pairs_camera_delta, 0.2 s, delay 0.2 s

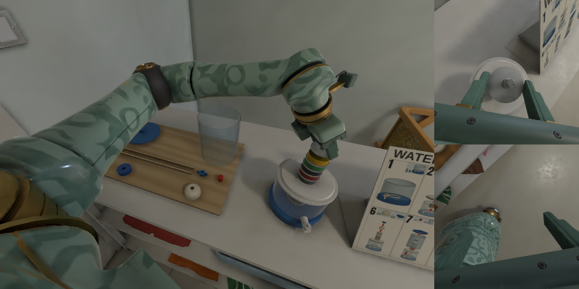R 438 538 302, 0 74 67, 72 46 -52, 110. L 259 2 430, 55 54 64, 19 66 -73, 52. Base. Head 36 42. Camera 1338, 0 -74 -67

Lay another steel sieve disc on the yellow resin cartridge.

R: position x=+0 y=+0 z=+0 | L: position x=-1 y=+11 z=+10 rotation rx=+0.0 ry=+0.0 rz=-0.1 grip=-10 | base forward=+0 left=+0 turn_left=+0.0 | head pan=-0.1 tilt=+0.0
